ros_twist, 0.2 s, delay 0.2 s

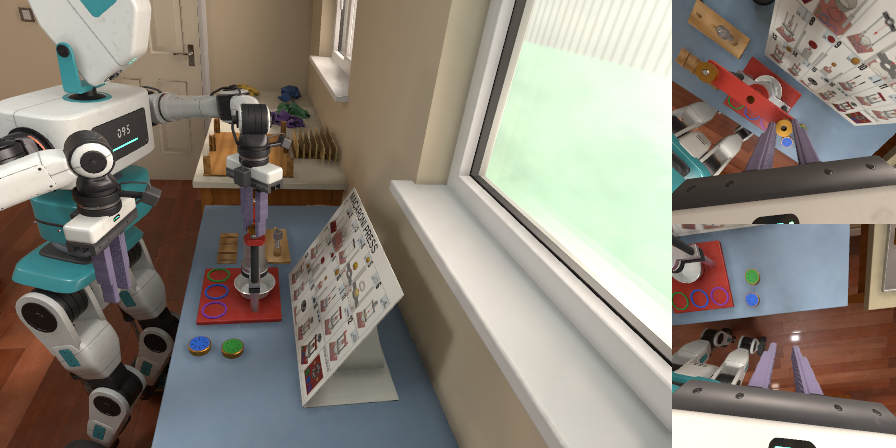R 340 -350 268, 0 0 -100, 8 -100 0, 29. L 497 -65 269, 0 0 -100, 90 -43 0, 29. Base. Camera 798 -891 786, -11 86 -49, 98 18 9

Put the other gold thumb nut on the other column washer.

right_twist: {linear: {x: 0.000, y: 0.000, z: 0.000}, angular: {x: 0.00, y: 0.00, z: 0.00}}
right_gripper: {position: 0.029}
left_twist: {linear: {x: -0.002, y: 0.002, z: -0.005}, angular: {x: 0.01, y: 0.01, z: -1.05}}
left_gripper: {position: 0.023}
cmd_vel: {linear: {x: 0.000, y: 0.000}, angular: {z: 0.00}}
